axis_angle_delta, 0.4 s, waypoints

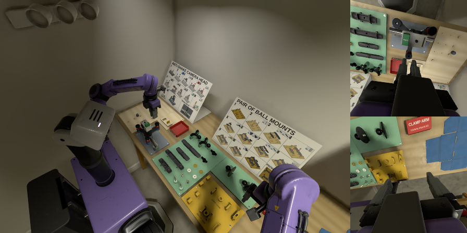R 401 -410 228, 0 0 -100, 0 -100 0, 94. L 393 223 188, 0 -1 -100, -1 100 -1, 13. Base. Camera 102 -371 811, 42 57 -70, 79 -61 -2

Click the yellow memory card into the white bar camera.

right position: 0.0 0.0 0.0
left position: 11.4 3.7 -11.6; rotation: 0.56 -0.50 -0.66 0.7
base: 0.0 0.0 0.0
